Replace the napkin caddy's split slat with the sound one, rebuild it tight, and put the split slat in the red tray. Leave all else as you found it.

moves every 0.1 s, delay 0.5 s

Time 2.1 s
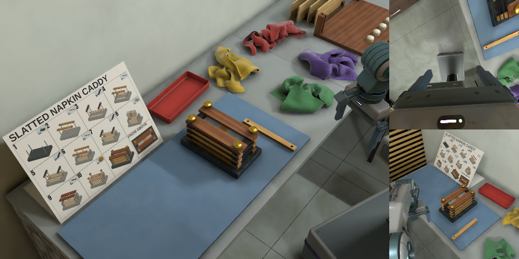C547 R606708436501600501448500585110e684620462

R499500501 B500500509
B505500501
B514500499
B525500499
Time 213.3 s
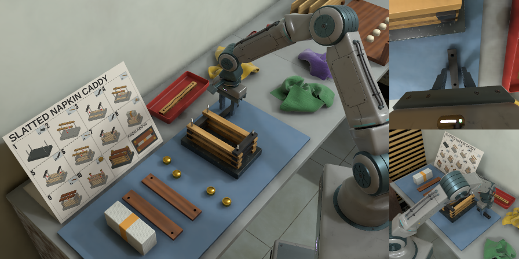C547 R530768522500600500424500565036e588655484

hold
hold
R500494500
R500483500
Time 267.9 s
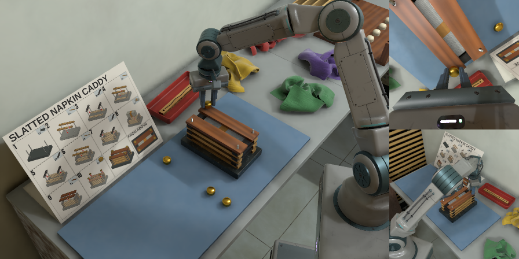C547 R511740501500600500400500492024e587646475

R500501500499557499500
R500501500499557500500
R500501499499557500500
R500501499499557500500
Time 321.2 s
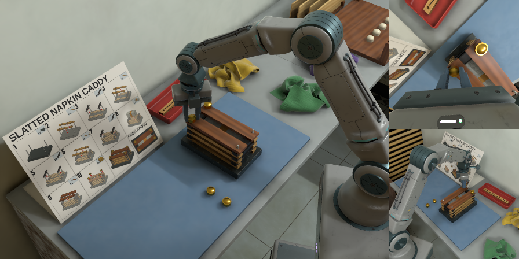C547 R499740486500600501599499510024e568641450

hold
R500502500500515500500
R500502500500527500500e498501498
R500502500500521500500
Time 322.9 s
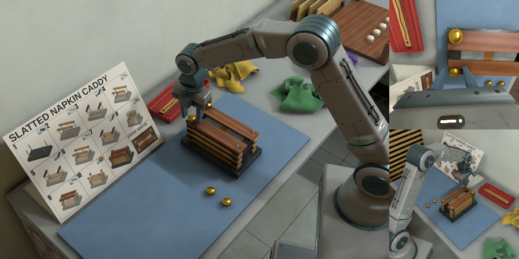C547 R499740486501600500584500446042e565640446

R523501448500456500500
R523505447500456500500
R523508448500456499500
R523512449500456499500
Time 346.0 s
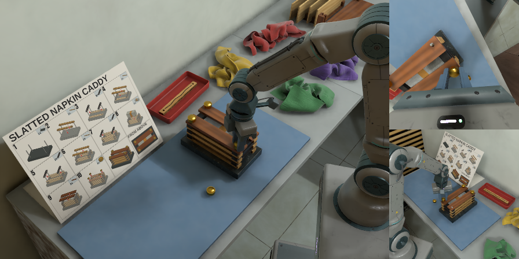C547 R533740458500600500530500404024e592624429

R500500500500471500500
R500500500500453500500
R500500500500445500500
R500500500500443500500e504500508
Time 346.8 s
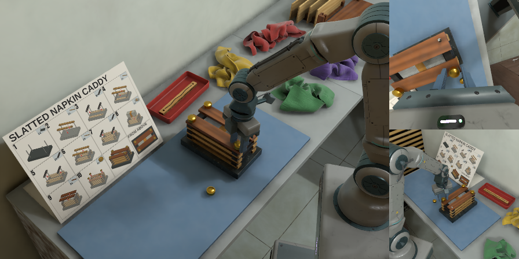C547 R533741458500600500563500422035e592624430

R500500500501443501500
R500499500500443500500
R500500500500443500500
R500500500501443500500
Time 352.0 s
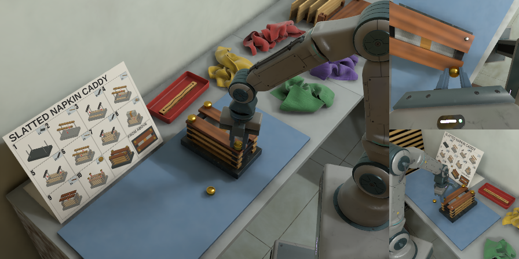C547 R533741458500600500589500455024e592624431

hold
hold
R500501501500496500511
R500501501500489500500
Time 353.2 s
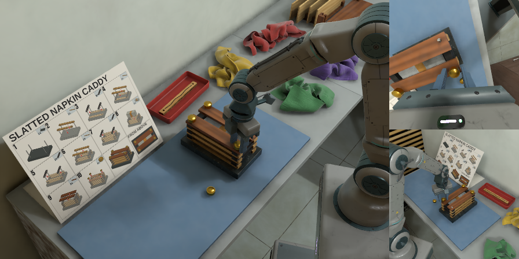C547 R533741458500600500562500422035e592624430

R500500500500443500500
R500500501500444500500
R500500500500444500500
R500500500501443500500
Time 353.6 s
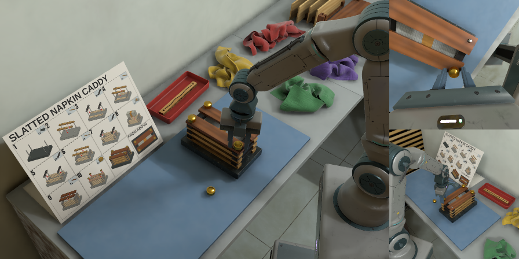C547 R533741458500600500600500505035e593624433

R500500500501443501500e504500508
R500500500500443500500
R500500500500443500500
R499500500501443500500
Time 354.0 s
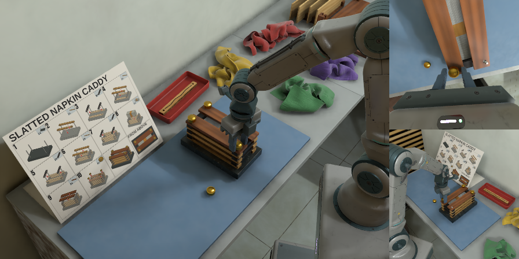C547 R533741458500600500572500570035e594624434

R500500499501443501500
R500500500500443500500
R500500500500443500500
R500499500501443500500
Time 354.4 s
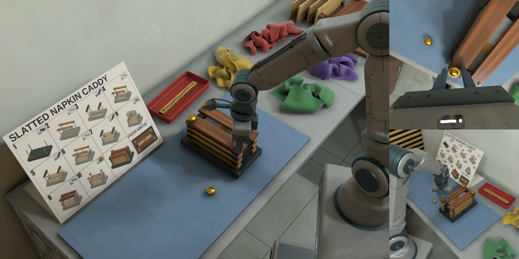C547 R533741458500600500496500600035e595624437

R501499500501443501500e507503512
R500500500500444501500
R500500500500444500500
R500500500501443500500
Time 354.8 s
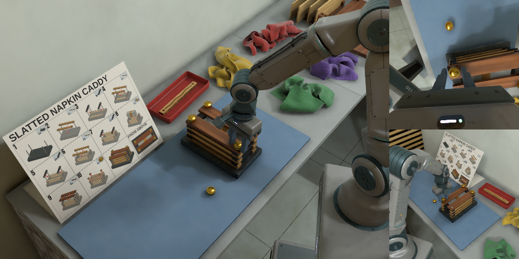C547 R533741458500600500423500564035e596625440

R500500500501443501500
R500500500500447501500
R500500500500467500500
R500500500500488500500
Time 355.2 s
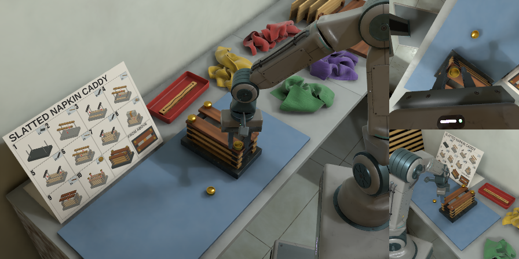C547 R533741458500600500403500476035e599626447

hold
R500500500500500500500
R500500500500501500465
R500500500500504500500
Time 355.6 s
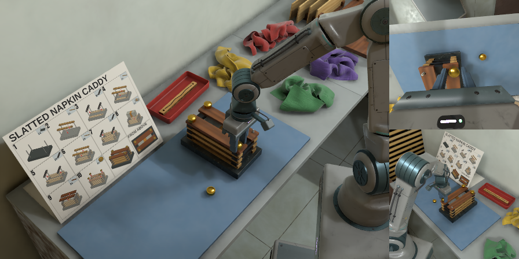C547 R533741458500600500448500415035e602628453

R500500500500511500500
R500500500500529500500
R500500500499546500500
R500500500499555500500
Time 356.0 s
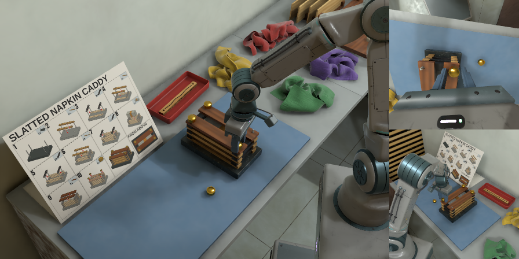C547 R533741458500600500452500412035e602628453

R500500500499556499500
R500500500499556499500
R500500500499557500500
R500500500499557500500
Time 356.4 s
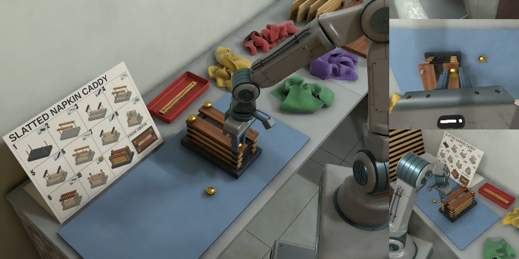C547 R533741458500600500435500424024e601628451

R500501500499556500500
R500501500499557500500
R500501500499557499500e497499495
R500501500499557499500
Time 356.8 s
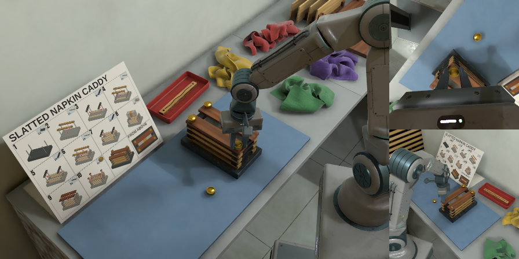C547 R533741458500600500400500495024e598626444

R500501500499557500500
R500501500499557500500
R500501500499556500500
R500501500499557500500
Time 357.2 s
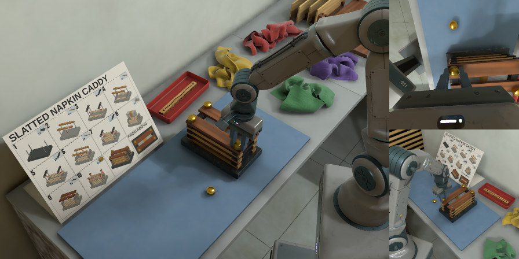C547 R533741458500600500429499571024e596625439

R500501501499557500500
R500501501498557500500
R500501501499557501500
R500501501499557501500e499500498
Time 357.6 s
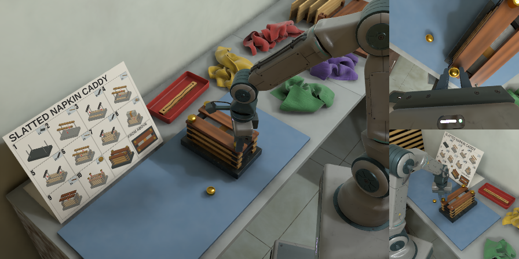C547 R533741458500600501515499599024e595624435

R500501501499558500500
R500501501499558500500
R500501501500554500500
R500501501500535500500
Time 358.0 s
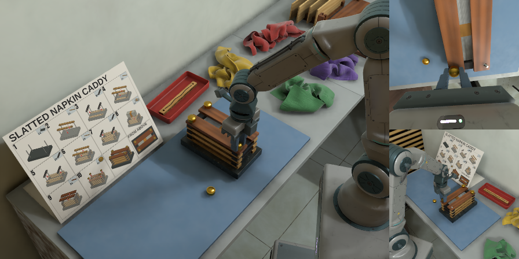C547 R533741458500600500576499564024e594624433

R500501501500515500500
hold
hold
R500501501500502500518
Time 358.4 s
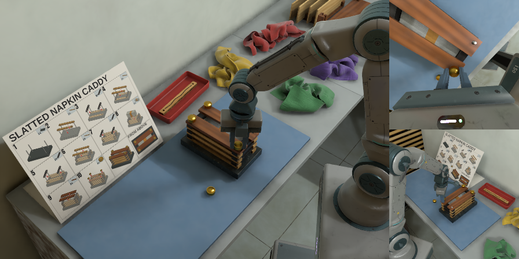C547 R533741458500600500599500488024e593624432

hold
hold
hold
R500497500
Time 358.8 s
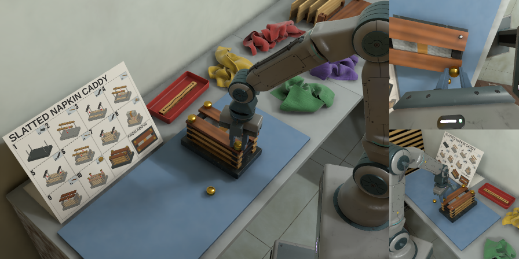C547 R533741458500600500591500459024e592624431

R500487500
R499475498500497500500
R492470491500487500500
R482473481500476500500
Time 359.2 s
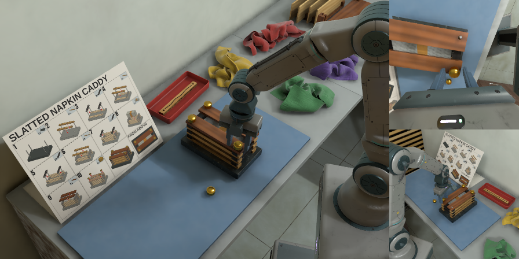C547 R533741458500600500590500457042e592624431

R472489471500466500500
R467507466500461500500
R468526467500459500500
R473537471500458501500e466514517
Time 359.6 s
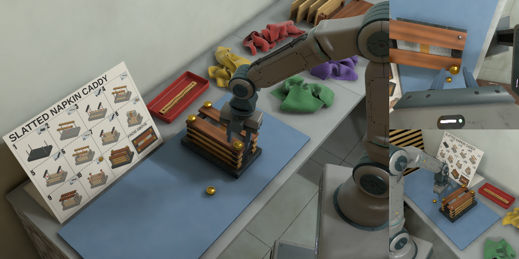C547 R532734457500600500592500460042e596622428

R481545479500458501500
R488549487500460501500
R494545493500466500500
R498536496500473500500
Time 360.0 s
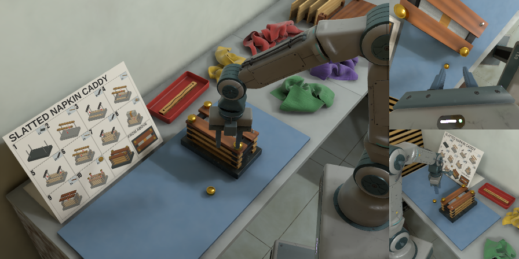C547 R522730447500600500600500502042e592623428

R500524499500484501500
R500514500
R500506501
hold
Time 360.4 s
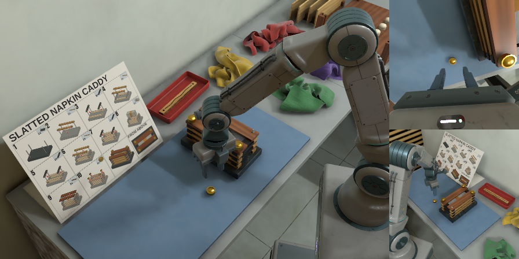C547 R513749438500600500580500560042e577630436

hold
hold
R500509500
R500517500
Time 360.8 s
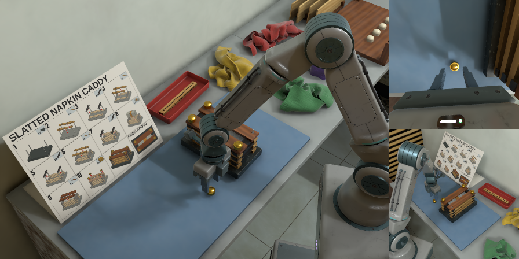C547 R512760437500600500562500578042e570635440

R500519499
R501515499
R501509500
hold
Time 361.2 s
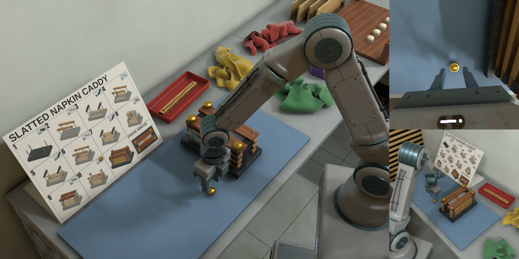C547 R512761437499600500563500578042e570635440

hold
hold
R500500500500500500460
R500500500500500500460
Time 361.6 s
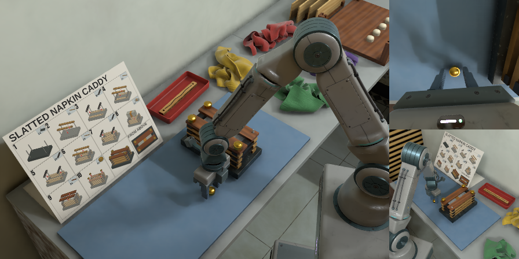C547 R513768437500600500563500578042e565639441

R500500500500500500473
hold
R500493500500496500500
R500482500500489500500
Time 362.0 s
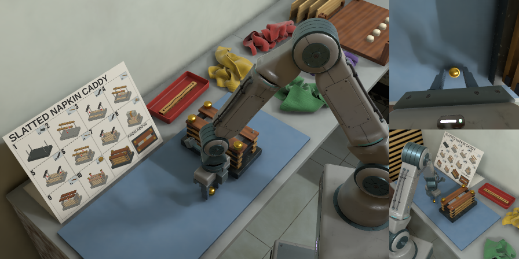C547 R513768437500600500563500578041e564639441

R501470501500476500500
R502463503500460500500
R504460505500449500500
R506460507500446500500e532488512
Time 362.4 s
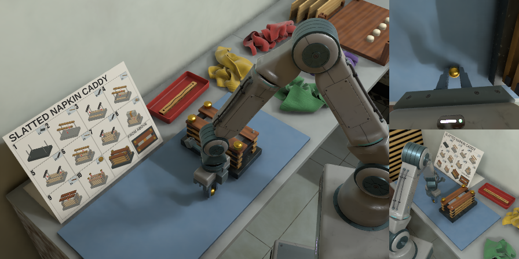C547 R513768437500600500562500578024e564639441

R509462510501446500500e533489510
R513464514501446501500
R518469518500446500500
R522474522500445500500
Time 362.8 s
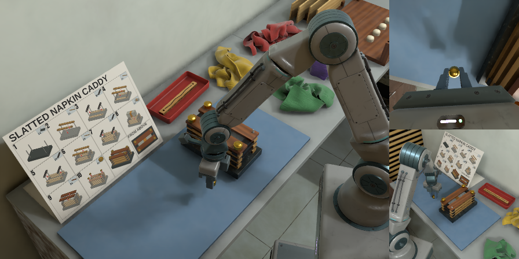C547 R513753438500600500513500599024e576633443

R525482526501445500500
R527489528501446501500
R529494528501446500500e530498511
R529498529501446500500
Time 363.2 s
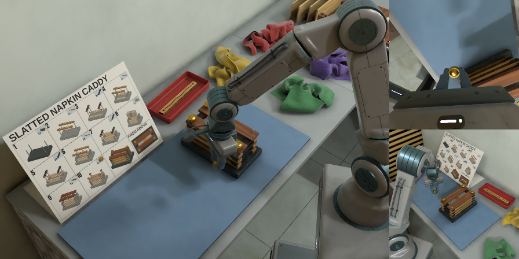C547 R518739442499600500446500584024e587629446

R529500530501445500500
R529501530501445500500
R528501528501448500500
R526502526500453501500
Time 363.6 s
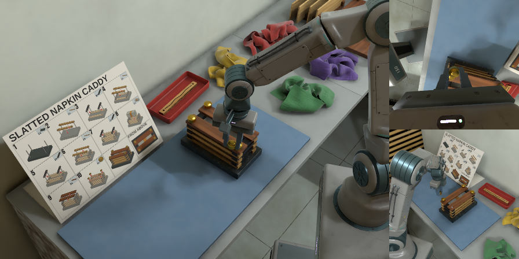C547 R530732454500600500401500511024e604626448

R519504519500465500500
R510505510501481500500
R502505502501492500500
R500503500
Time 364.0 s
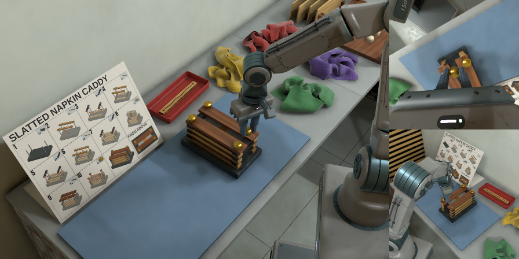C547 R543733467500600500422500437024e618629458

hold
hold
R500500499
hold
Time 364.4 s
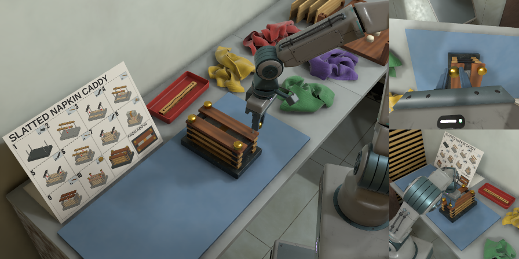C547 R548735472500600500448500415024e625633465

hold
R500500500
hold
hold
R496502502
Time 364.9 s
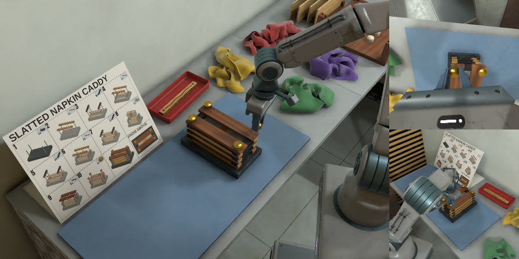C547 R548735472500600500448500414024e625634465

R492505503
R493505503
R496503501
R499502500500500500500
R500503500
R500504501
R500504500
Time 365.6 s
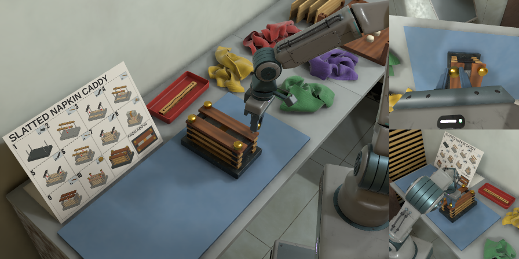C547 R546736472500600500448500414024e623634467

hold
hold
R500500500
hold
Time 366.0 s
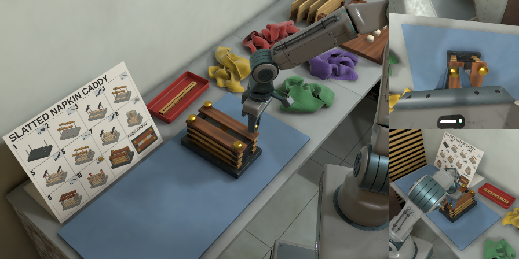C547 R545738473500600500448500414024e621635468

R500500500500501500500
R500502500500504500500
R500503500500510500500
R500502500499528500500
R500501500499546500500
R500501500500555499500
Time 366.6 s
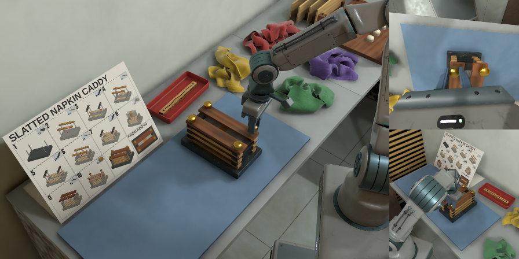C547 R545739473500600500448500414024e621635468

R500501500500557499500
R500500500499557500500
R500500500499556500500
R501500500499556500500
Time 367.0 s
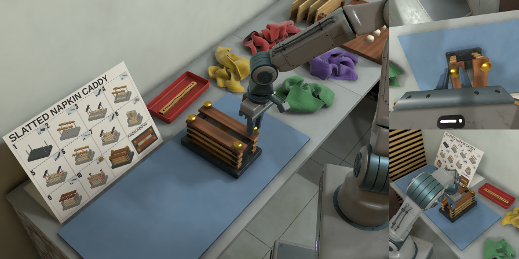C547 R546740473500600499419500441024e618632463

R500500500500556499500e490495485
R501500500500557499500
R501501500499557500500
R500501500499557500500
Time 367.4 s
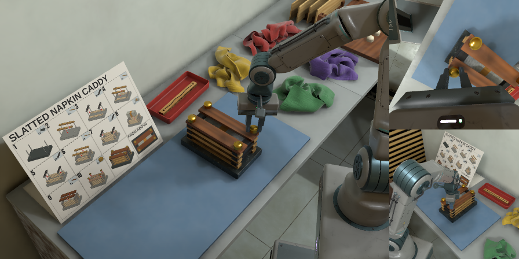C547 R546740473500600500401500510024e612628454

R501500499499556500500
R501500499499556500500
R501500499499557499500
R501500499499557500500e496500497
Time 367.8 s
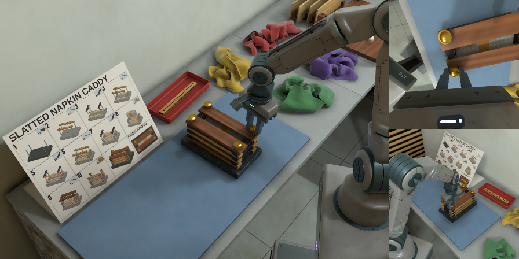C547 R546740473500600500441500580025e608625447

R501500499498557500500
R501500499498557500500
R500500499499557500500
R500500499499557500500
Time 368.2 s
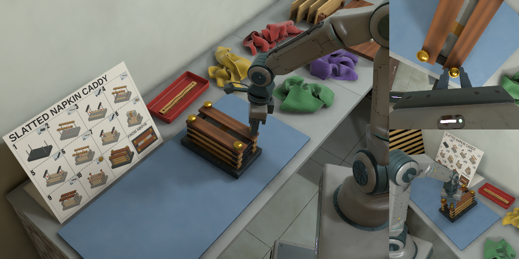C547 R545740473500600501529499596024e604624441

R500500499498557500500
R500500499498557501500
R500500499499556501500
R500500499499556500500
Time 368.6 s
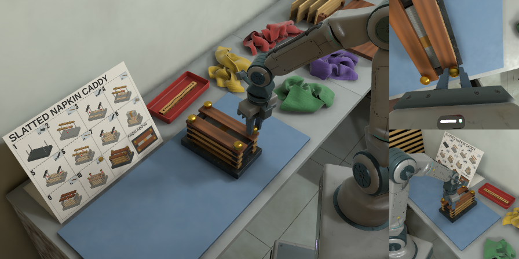C547 R545740473500600501591499542024e602623439

R500500499499557500500e499500499
R500500500499557500500
R500500500499553500500
R500500500500534500500
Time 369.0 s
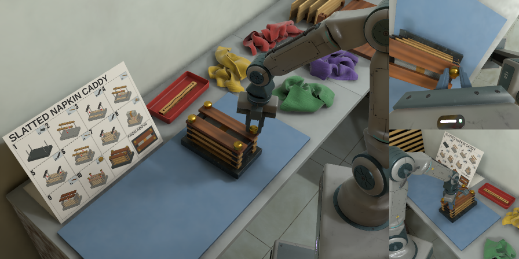C547 R545740473500600500596500471024e601623437

R500500500500513500500
hold
hold
R500500500500496500511
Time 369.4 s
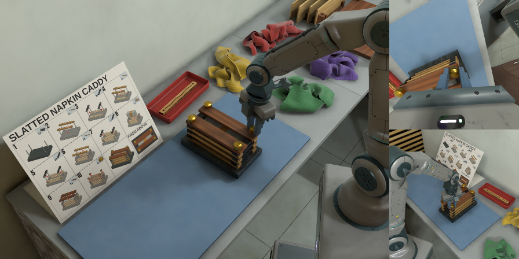C547 R545740473500600500543500410024e600623436

R500500500500489500500
R500500500500471500500
R500500500500454500500
R500500500500445500500
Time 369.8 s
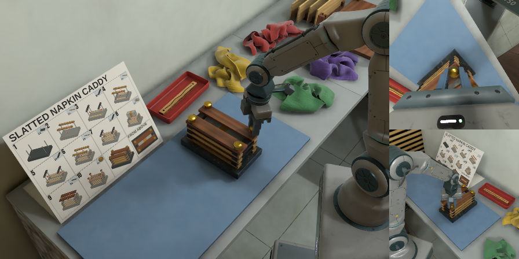C547 R545740473500600500524500403024e599623436

R500500500500443500500
R500500500500443501500e505501506
R500500500500443501500
R500500500501443500500
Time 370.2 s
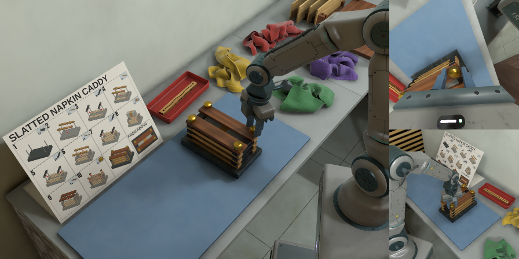C547 R545740473500600500560500420035e599623436

R500500499501443500500
R500500500501443500500
R500500500500443500500
R500500500500443500500e505501509
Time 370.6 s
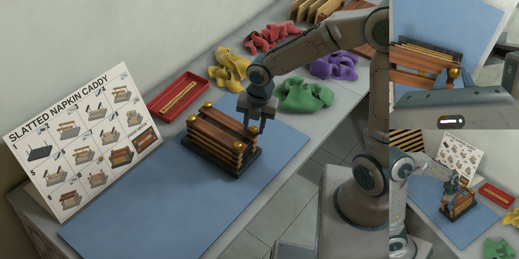C547 R545740473500600500598500480035e601623437

R500500500501444500500
R500499500501444500500
R500500499501443500500
R500500500501443500500e507503510
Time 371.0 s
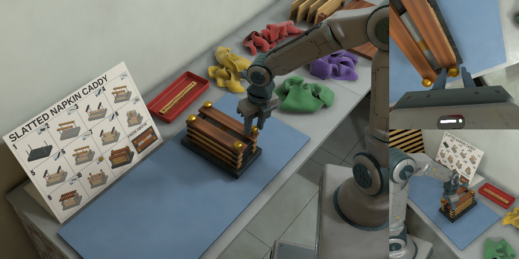C547 R545740473500600500574500567035e602624440

R501500500500443500500
R500499500500443500500
R500500500501443500500
R500500500501443501500
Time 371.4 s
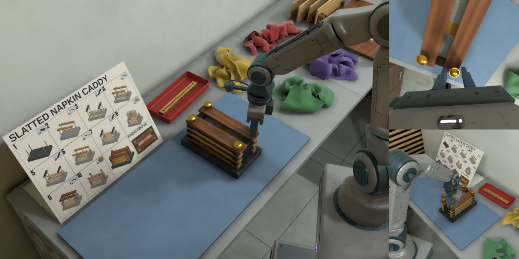C547 R545740473500600500511500599035e604624442

R500500500500444501500e512506517
R500500500501444500500
R500499500501443500500
R500499500501443500500
